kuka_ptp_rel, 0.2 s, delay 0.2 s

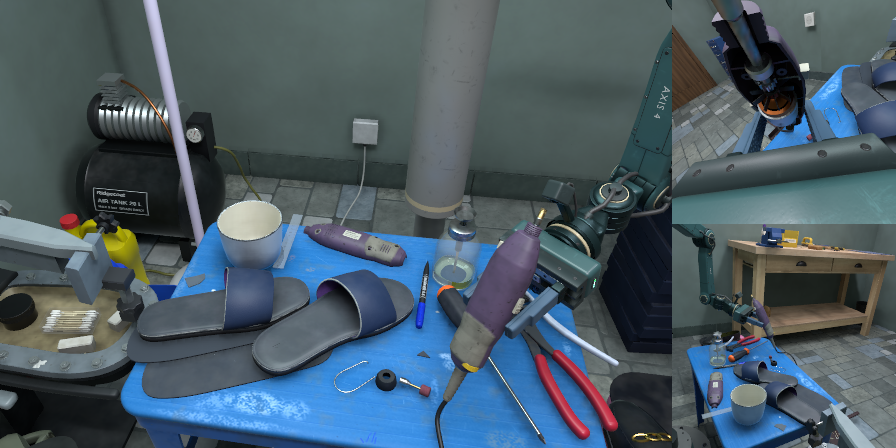R joints -43 106 77 76 -3 94, 453 54 156, 69 -68 -24, -70 -71 -3, 53. Camera 894 -66 624, -77 -12 -63, -15 99 0

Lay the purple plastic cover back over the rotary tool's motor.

PTP_REL {A1 -0.80, A2 1.80, A3 -2.90, A4 1.76, A5 1.26, A6 -0.55}
GRIP(42.8)
